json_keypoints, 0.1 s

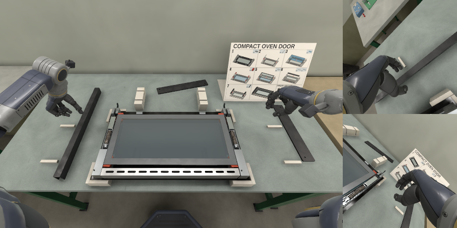R 466 -371 1032, 17 4 -99, 95 25 17, 17, tips 15 31 125, 24 63 125, 6 63 126, -10 40 66, -21 39 59. L 531 424 940, -3 -26 -96, -10 -96 26, 51, tips 15 -14 124, 23 -79 126, 6 -79 126, -10 -40 66, -22 -39 59. Base. Head 0 51. Camera 109 0 1454, 62 0 -78, 0 -100 0
{"right": {"points": [446.3, -376.6, 1149.8, 448.6, -376.0, 1028.4, 484.1, -366.7, 1034.8], "thumb": [14.8, 30.8, 124.7], "index": [23.7, 63.0, 125.3], "middle": [6.4, 63.2, 125.8], "ring": [-10.0, 40.0, 66.0], "little": [-21.1, 39.3, 59.2]}, "left": {"points": [534.1, 455.8, 1055.6, 527.3, 390.4, 949.2, 534.8, 458.1, 930.5], "thumb": [14.6, -13.5, 123.9], "index": [23.5, -79.1, 125.6], "middle": [6.0, -79.3, 125.5], "ring": [-9.5, -40.4, 65.9], "little": [-21.7, -39.4, 59.1]}, "base": [0.0, 0.0, 0.000], "head": [-0.001, 0.895]}

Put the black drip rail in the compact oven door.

{"right": {"points": [446.2, -376.7, 1149.5, 448.3, -376.2, 1028.1, 484.0, -366.8, 1034.6], "thumb": [14.7, 31.1, 124.7], "index": [23.6, 62.9, 125.3], "middle": [6.2, 64.0, 125.5], "ring": [-10.1, 40.0, 65.7], "little": [-21.4, 39.3, 58.6]}, "left": {"points": [535.5, 463.8, 1022.3, 534.8, 398.1, 915.8, 535.8, 466.3, 897.2], "thumb": [14.7, -13.6, 124.0], "middle": [6.0, -79.4, 125.6], "ring": [-9.5, -40.4, 65.7], "little": [-21.5, -39.4, 58.9]}, "base": [0.1, 0.0, 0.000]}
